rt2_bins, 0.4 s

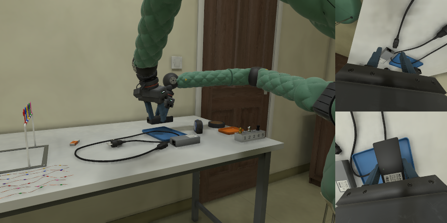R 784 -486 81, 24 24 -94, 70 -71 0, 58. L 713 -191 151, -13 -28 -95, 90 -43 0, 51. Camera 488 600 314, 22 -96 -17, -97 -23 0

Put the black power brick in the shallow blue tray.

0 138 119 121 129 127 125 144 128 128 128 128 128 128 138
